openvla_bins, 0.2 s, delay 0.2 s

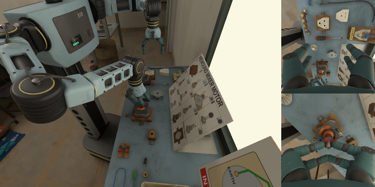R -13 48 655, 7 72 70, 76 41 -50, 14, tips 19 -14 108, 19 16 108, -19 4 108, -19 -5 108. L 75 -257 779, 7 71 70, 99 2 -12, 90, tips 19 53 131, 19 -53 131, -19 -53 131, -19 53 131. Base. Camera 619, -7 -71 -70

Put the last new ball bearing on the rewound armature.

128 131 132 128 128 128 0 128 128 128 128 128 128 128 128 128 128 128 128 128 128 128 128 128 128 204 128 128 128 128 128 128 128 128 128 128 128 128 128 128 128
